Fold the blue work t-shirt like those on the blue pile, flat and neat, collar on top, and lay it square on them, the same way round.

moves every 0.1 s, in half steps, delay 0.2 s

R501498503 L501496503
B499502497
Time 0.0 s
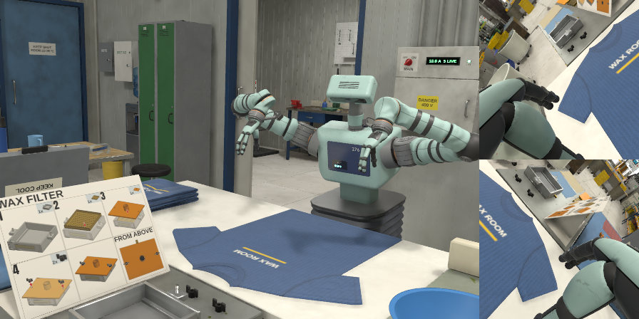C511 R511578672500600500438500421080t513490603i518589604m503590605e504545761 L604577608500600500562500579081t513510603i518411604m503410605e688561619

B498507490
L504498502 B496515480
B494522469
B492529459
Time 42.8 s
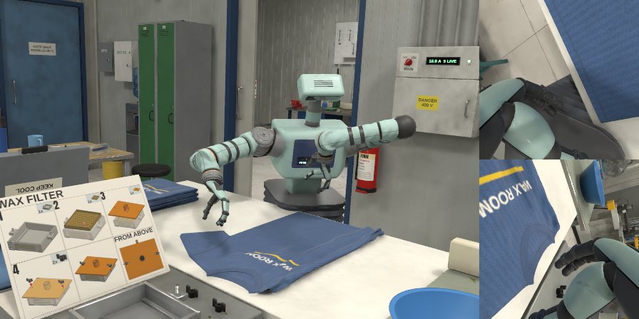C511 R484618590469591471569500427060t513503605i518576606m503576605e468592689 L580619702452576543421441515060t513497605i518425605m504424605e653552686

L522502448453534468500e450474503
L517492453459530470500e458478505
L511486461463524474500e460482506
L506488468468518479500e467486505
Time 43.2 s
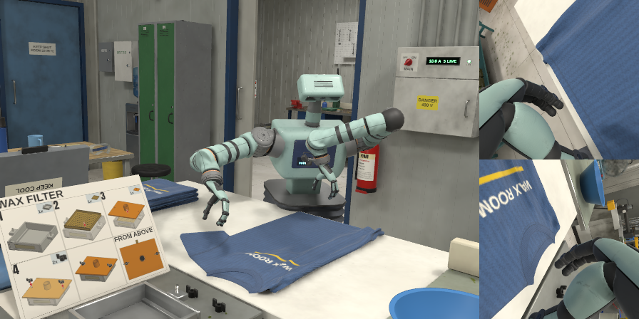C511 R484618590469591471569500427060t513503605i518576606m503576605e468592689 L585621691480595524419470550060t513497605i518425605m504424605e644547687

L504486473474514484500e476488504
L504488482481510489500e478492505
L502490490486508491500e485492504
L502494496e493498501
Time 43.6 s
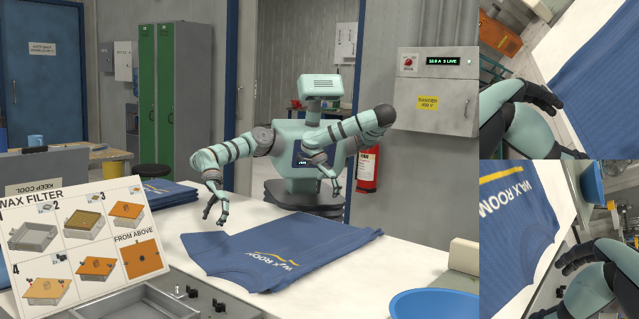C511 R484618590469591471569500427060t513503605i518576606m503576605e469591689 L587619683497600505423494564060t513497605i518425605m504424605e637544688

L503496499496500498500e501502498
L502496501
hold
hold
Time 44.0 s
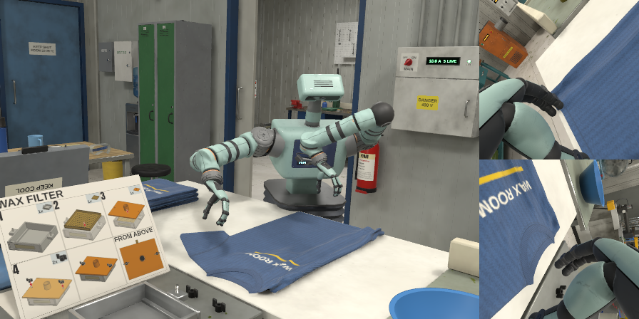C511 R484618590469591471569500427060t513503605i518576606m503576605e469592689 L587618681500600500425500566060t513497605i518425605m504424605e635543689

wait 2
L505498504
hold
L505498503
L504498502
hold
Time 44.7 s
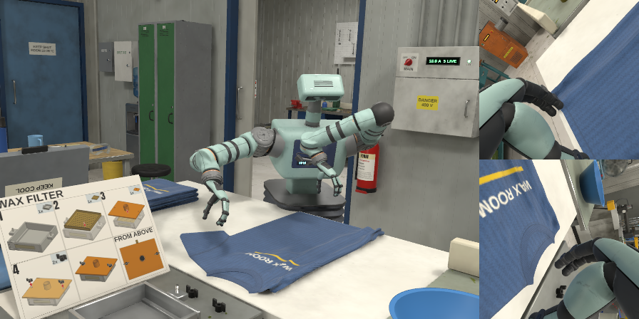C511 R484618590469591471569500427060t513503605i518576606m503576605e468592689 L588618682500600500425500566060t513497605i518425605m504424605e635542689

hold
R501498503 L499500506
R499502502t500502500i500498500m500498500 L498502508t500498500i500502500m500502500
R500506500t500504500 L496506509t500496500i499503500
R500508500t500502500m500498500 L494508513t500498500
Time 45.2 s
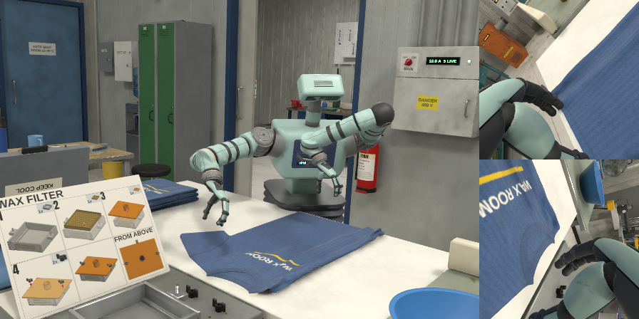C511 R484619590469591471569500427060t513503605i518576606m503576605e469592689 L588619682500600500425500566060t513497605i518425605m504424605e635543689

R498510499t500503500i500498500 L493510515t500496500i500503500m500502500
R498512499t500510500i499493500m500496500 L492512516t500489500i500507500m500504500
R498516499498498499500t500503500i500496500 L490514517t500497500i500503500m500504500
R499518497t500506500i500496500 L489518519t500494500i500505500m500504500
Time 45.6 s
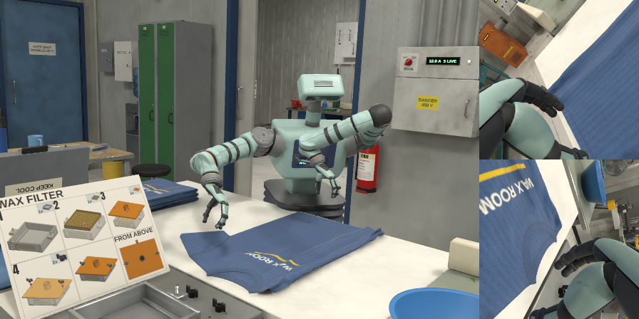C511 R483621590469591471569500427055t513506605i518574606m503574605e469593689 L586621684500600500425500566054t513494605i517428605m504426605e633544688

R497520497t500500499m500498500 L489520519t500501500i500501500m500502500
R497522497497500501500t500503500i500498500 L489522519t500498500i500502500
R497524497t501511498i500492499m500495499 L489526519t500491498i500507499m500504499
R498526499t500500501i500499500m500499500 L491528520t500499500i500501500m500501500
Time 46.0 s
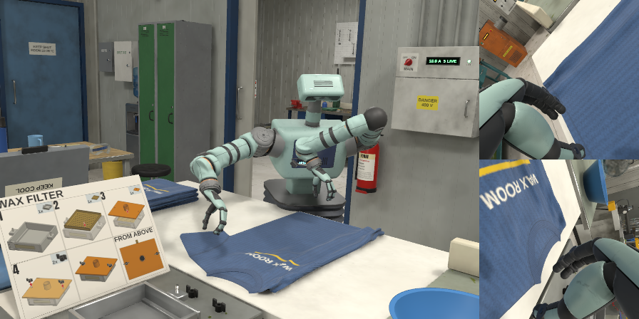C511 R482626588470591470569499428044t513512604i518568606m503570605e470595689 L584625688500600500425500566043t513487605i518433605m504431605e628548687

R498528499498498499500t500507499i500495499m500496499 L491528520502502501500t500494499i500504500m500503500
R498526499t499495500i500502500m500499500 L490528517t500504500i500497500
R498526499t500496500 L491528514t500504500i500498500
R499526497498500499500 L493528515499500502500
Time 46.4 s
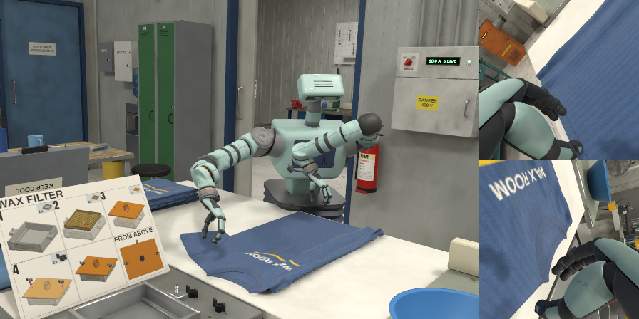C511 R481634587471590468570498429034t513518604i518563605m503566605e471599689 L581632692500600500425500567035t513482604i517437605m504434605e622554686

R500526500 L494528513
R501524503 L495528511
R499522502497500501500 L496524509e490530498
R500520500 L497522507
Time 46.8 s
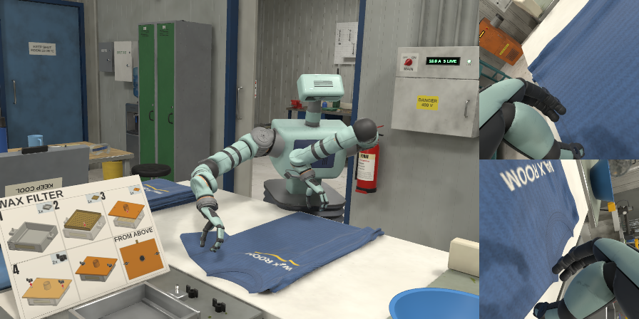C511 R481639586471590468570497429040t513513604i518565605m503566605e473602688 L579639694500600500425500567039t513487604i518435605m504435605e619558686

R501516503498500499500 L499522506498500499500
R501514503 L499520506
R501512503 L499514506
R503510503 L500512504
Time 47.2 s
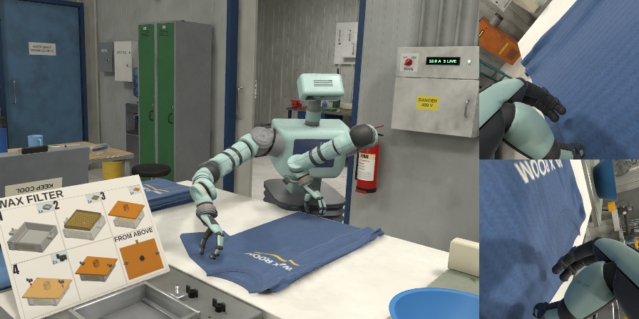C511 R481645586471590467570496429040t513513604i518566605m503566605e474604689 L578644695500600500425500567040t513487604i518435605m504435605e617563686

R503506503 L501510503
R501502503498500499500 L501506503
R501500503 L501502503
hold
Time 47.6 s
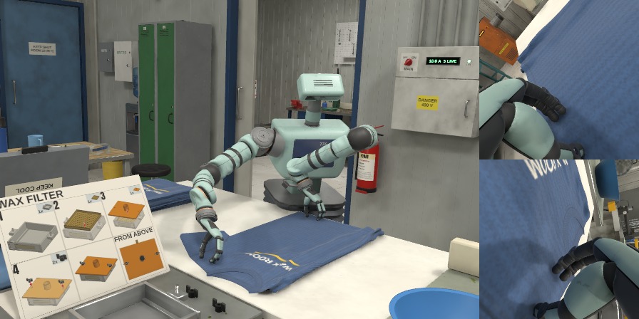C511 R481648586472590466570496429040t513513604i518566605m503566605e475606689 L578648696500600499425501566040t513487604i518435605m504435605e615566686

Lm499499500
Lt500500501
Rt501502500i500498500m500498500 Lt500498501i500502501m500502501
Rt501505500i500497500m500499500 Lt500494500i500504500m500502500
Rt501512498i500493499m500497499 Lt501487498i500509499m500504499
Rt502519496i500488498m500495499 Lt501483497i500511498m500506499
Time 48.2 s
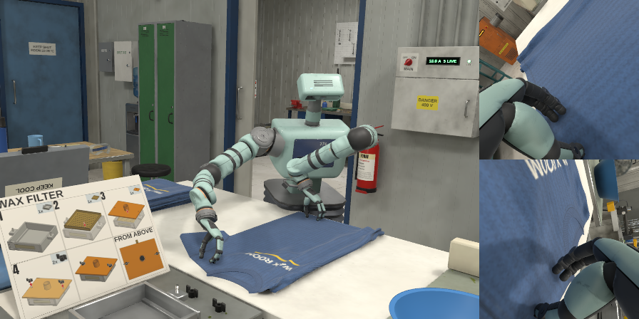C511 R481648586472590466570495429040t512513604i518565605m503566605e475606689 L578648696500600499425500566039t513486605i518435605m503435605e615566686

Rt502519496i500487498m500493499 Lt501486497i500509498
Ri500490498m500494499 Lt500493499m500504500
Ri500494499m500495500 Lt500498500i500503500m500503500
Rt500500501i500498500 Lt500501501i500501501
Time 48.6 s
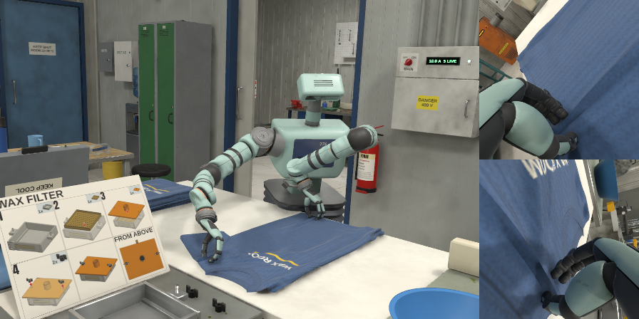C511 R481648586472590466570495429015t513530601i517555604m504560604e475606689 L578648696500600499425501566017t514472602i517444604m503441604e615566686

Rm500498501 Li500502500
Rt500497502i500499501 Lt500498500i500503500m500502501
Rt500499500m500498500 Lt500497499i500504499m500503500
Rt500502500i500497500m500497500 Lt500491497i500507498m500504499
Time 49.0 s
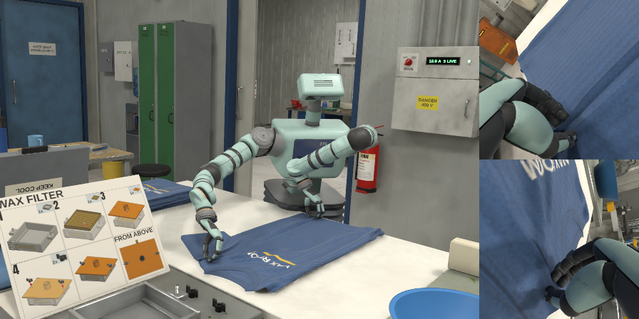C511 R481648586472590466570495429007t513533602i517551603m504555604e475606689 L578648696500600499425501566014t514471603i517446604m503444604e615566686

Rt500504499i500496499m500497499 Lt501488496i500509498m500505499
Rt501509497i500493498m500496499 Lt501484494i500511497m500506499
Rt501512496i500491497m500495499 Lt502485494i499512496m500506499
Rt502516492i499488495m500494498 Lt502484492i499513494m500506498
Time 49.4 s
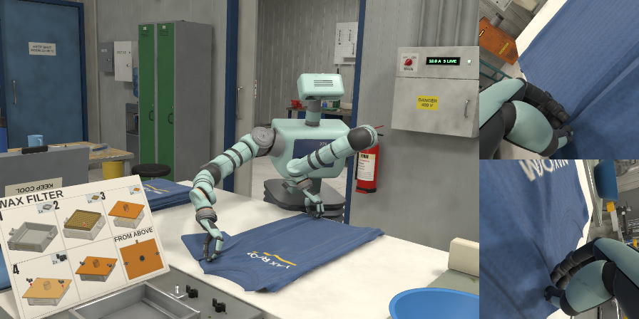C511 R481648586472590466570495429004t513534602i517550604m504552604e475606689 L578648696500600499425501566003t514465601i518450604m504449603e615566686

Rt502517492i499487495m500494498 Lt502483492i499514494m500506498
Rt502517492i500486495m500494498 Lt502483492i500515494
Lt502483492m501506498
Rt502519491i500485494m501493498 Lt502482491i499516494m501507498
Rm501493497
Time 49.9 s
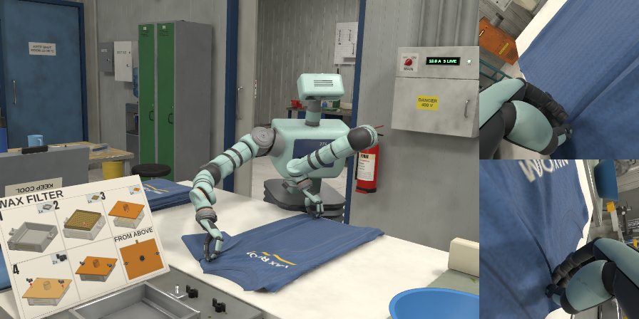C511 R481648586472590466570495429001t513536602i517548604m503550604e475606689 L578648696500600499425501566000t514464601i518451604m503451604e615566686

Rt502519491i497485494m500495498 Lm500507497
Rm500495498 Lt502480490i498516493
Ri497485493m500496499 Lm500507497
Rt505516492i498484493
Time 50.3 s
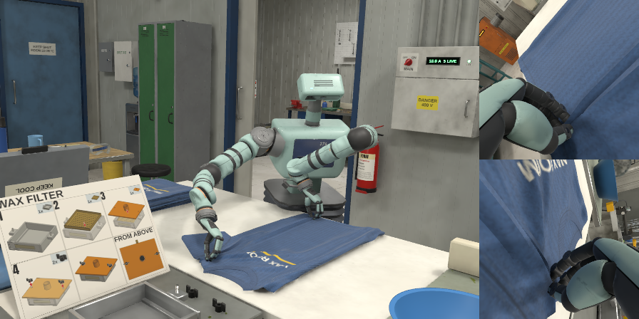C511 R481648586472590466570494429000t511540600i520547604m504545602e475606689 L578648696500600499425501566000t514464602i519451604m504452604e615566686

Rm500496498
Ri495490495m500494498 Li494514494
Ri496490495 Lm500507497
Rt503509495m501494498
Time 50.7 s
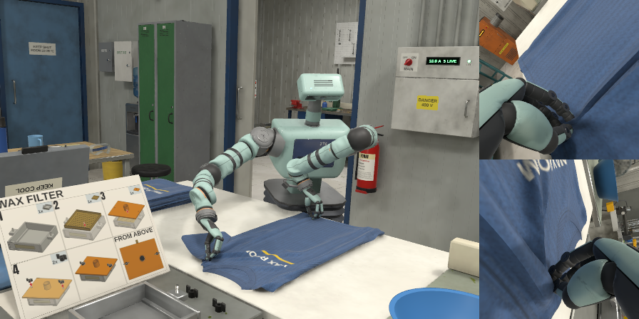C511 R481648586472590466570495429000t512545599i520541603m503546603e475606689 L578648696500600499425501566000t514464602i522454604m504452604e615566686

Ri499494497 Lt505479490i500516493m500507497
Rt501489507i500506505m501498502
R503496503t500489507
Rt500491506i499503503m500496501 Lt506479490i503517493
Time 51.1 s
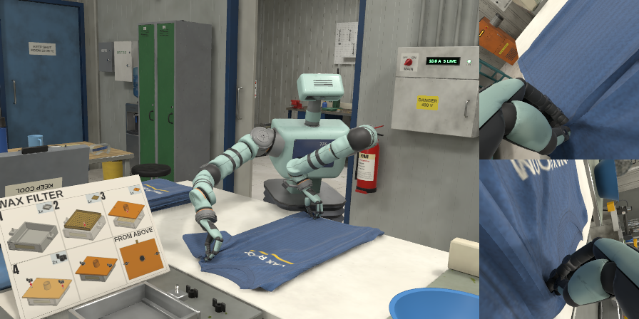C511 R480648586472590466570495429000t512548598i518537601m503545604e475606689 L577648696500600499425501566000t510464602i514452604m504453604e615566686

R503500503t501495503i500499500m500494499
Rt502499500i499497499m500496498 Lm500508496
Rt503512494i498487494m501491495 Lt505478489
Rt505522489i497481490m502488493 Li500517492
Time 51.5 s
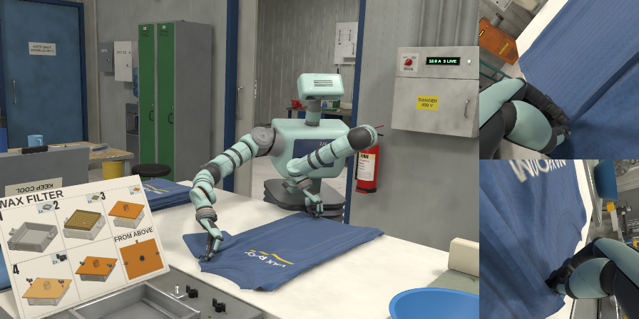C511 R481648586472590466570495429000t511545603i518541605m503543607e474606689 L578648696500600499425501566000t511464602i516452605m504453604e615566686

R501496503t505522489 L502498501m501508497
hold
hold
Li499518492
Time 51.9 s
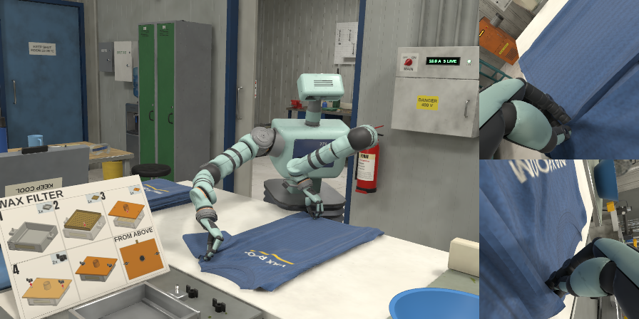C511 R481648586472590466570495429000t510548602i518539604m502540605e474606689 L578648696500600499425501566000t512464602i517452605m503453604e616566686

hold
Rt506519489
Lm501508496
Lt504477489
hold
hold
Lt504477488m500509496
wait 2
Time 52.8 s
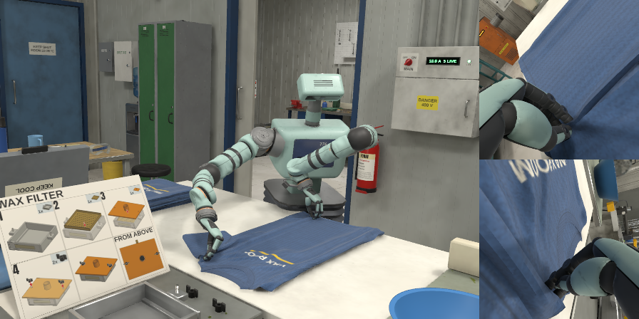C511 R481648586472590466570495429000t510549601i518538604m502540605e474606689 L578648696500600499425501566000t512464603i519453605m504453605e616566686

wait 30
R502494501t506516491i498485492m502491495
Rt504507497i499491496m502494497
R501492503t502490502i500504500m501504500
R501488503t502488503m500502499
R503486503t503484504i501509502m500506500
R503486503t502487504i501506501m500502500
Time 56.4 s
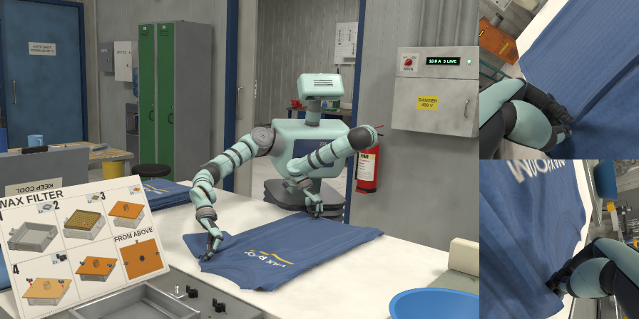C511 R481647586472590466570495429000t510549600i517540605m503542605e474606689 L578648696500600499425501566000t512464603i519453605m504453605e616566686

R501488503t501482504i500507500m500508501
R501488503t501487504i500505500m500505501
R501488503t501482505i501511501m501509502
R501488503t500484505i501509503m500507503
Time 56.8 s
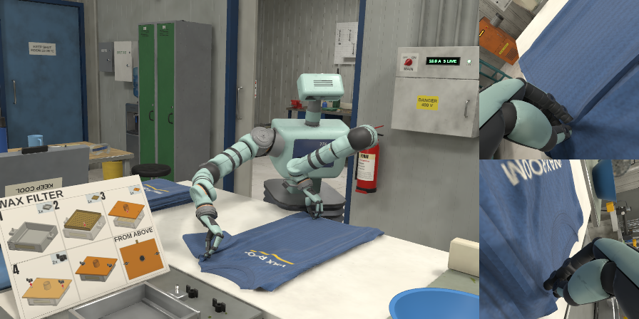C511 R481645586472590466570495429000t512546599i518540604m503542603e474605689 L578648696500600499425501566000t512464603i519453605m504453605e616566686

R501490503t500478504i501514503m500510502
R501492503t499482505i502510504m500507503
Rt499477505i503514504m499512503
Rt499472505i502520505m499517503
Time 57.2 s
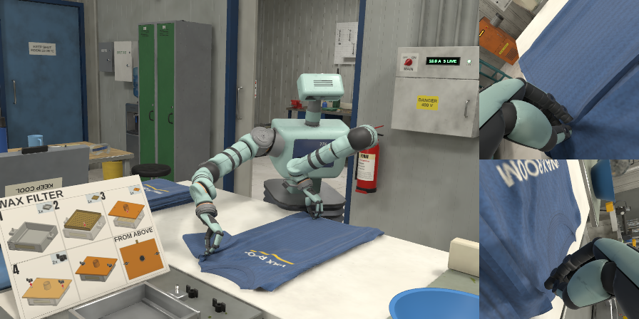C511 R481644586472590466570495429000t512545598i518540603m503544603e473604689 L578648696500600499425501566000t512464603i519453605m504453605e616566686

Rt499470504i502525504m499519502
Rt500478500i500517500m501513500
Rt501487500i499512499m501511500
hold
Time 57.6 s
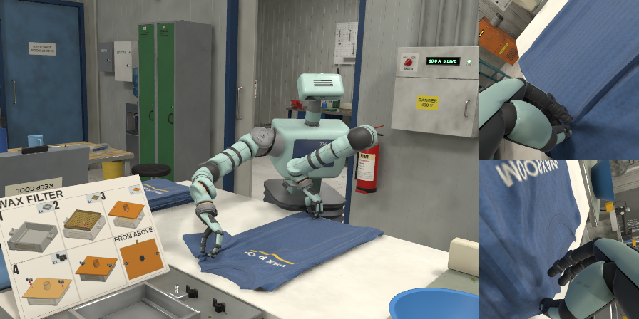C511 R480643586472590466570495429033t511517603i520563608m502562606e473604689 L578648696500600499425501566000t512464603i519453605m504453605e616566686

Rt501498501i499503499
Rt501497501i499504499m500505500
hold
Rt501498501i499502499
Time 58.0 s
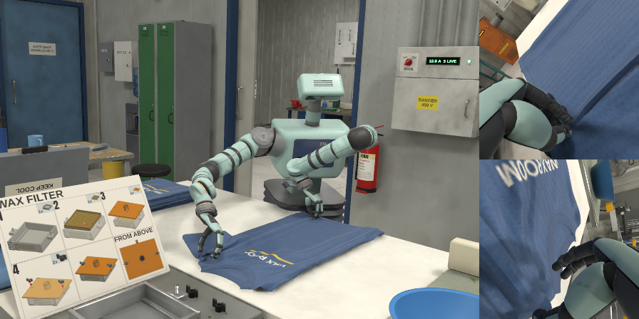C511 R480643586472590466570495429051t512507603i519571606m503570606e473604689 L578648696500600499425501566000t512464603i519453605m504453605e616566686

hold
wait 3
R502494505t500505500i500496500m500495500 Lt503481491i497515493m500508496
R503496508i500497500m500499499 Lt503483493i497513495m500507497
R504498511501500498500t500502500m500498500 Lt503486494i499512495m500506497
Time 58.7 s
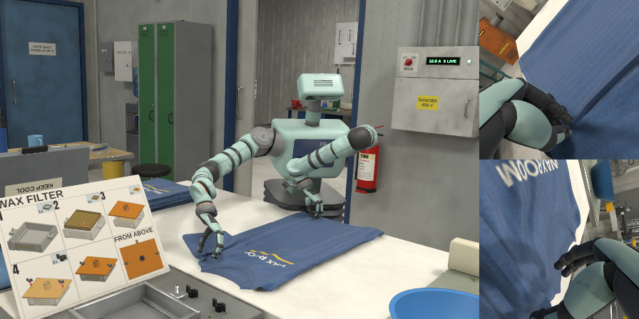C511 R481643586472590466570495429056t513505604i518573605m503574606e473604689 L578648696500600499425501566000t512464603i519453605m504453605e616566686

R503498512t500505500i500495500m500495500 Lt504487495i501512496m500505498
R502498514501500498500m500495500 L501500503i500511496
R502500514503500499500i500495500m500495500 Lt503488496i500510496
R503502512503500497500i500498500m500499500 Lt503489496
